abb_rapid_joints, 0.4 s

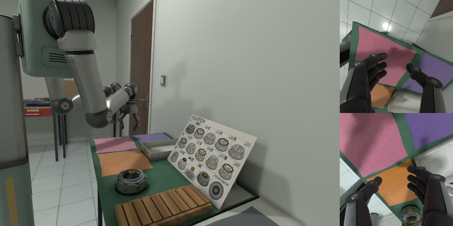R joints 12 -5 -40 98 11 -111 69, 438 32 151, -1 0 -100, 78 -63 0, 58, tips 0 -43 145, 23 33 147, 0 33 146, -23 33 147. L joints 2 -7 11 110 -18 -109 -171, 463 254 141, 4 -1 -100, 100 6 4, 43, tips 0 32 145, 23 -29 147, 0 -30 146, -23 -30 147. Torso joints 905. Base. Camera -93 -880 458, 68 71 -19, 73 -68 7
T_ROB_R: MoveAbsJ [12.2,-5.3,-39.8,97.7,10.8,-111.0,68.9], vmax, fine, tool0;
T_ROB_R: g_MoveTo 57.7;
T_ROB_R: Set_thumb [0.0,-42.6,144.9];
T_ROB_R: Set_index [23.0,32.7,146.5];
T_ROB_R: Set_middle [0.0,32.9,146.5];
T_ROB_R: Set_ring [-23.0,33.0,146.6];
T_ROB_L: MoveAbsJ [1.8,-6.5,11.2,110.4,-18.2,-109.3,-170.9], vmax, fine, tool0;
T_ROB_L: g_MoveTo 43.4;
T_ROB_L: Set_thumb [0.0,31.5,144.8];
T_ROB_L: Set_index [23.0,-29.3,146.6];
T_ROB_L: Set_middle [0.0,-29.5,146.5];
T_ROB_L: Set_ring [-23.0,-29.8,146.8];
Set_torso [904.8];
Set_base [0.0,0.0,0.0];

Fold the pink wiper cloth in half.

T_ROB_R: MoveAbsJ [9.9,-5.4,-41.5,96.8,8.3,-107.8,64.7], vmax, fine, tool0;
T_ROB_R: g_MoveTo 47.1;
T_ROB_R: Set_thumb [0.0,-36.3,145.1];
T_ROB_R: Set_index [23.0,29.9,146.5];
T_ROB_R: Set_middle [0.0,30.5,146.5];
T_ROB_R: Set_ring [-23.0,30.1,146.6];
T_ROB_L: MoveAbsJ [0.1,-6.5,11.1,108.5,-19.5,-108.0,-172.2], vmax, fine, tool0;
T_ROB_L: g_MoveTo 45.5;
T_ROB_L: Set_thumb [0.0,31.7,144.7];
T_ROB_L: Set_index [23.0,-30.5,146.6];
T_ROB_L: Set_middle [0.0,-30.7,146.5];
T_ROB_L: Set_ring [-23.0,-31.0,146.8];
